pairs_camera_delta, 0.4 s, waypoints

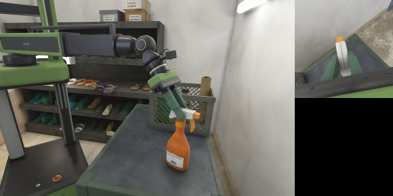R 114 50 506, 47 88 -10, -63 25 -74, 24. Camera 425, 1 -94 -33

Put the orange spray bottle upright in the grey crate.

position x=+0 y=-41 z=-14 rotation rx=-0.2 ry=-0.3 rz=+0.0 grip=-24
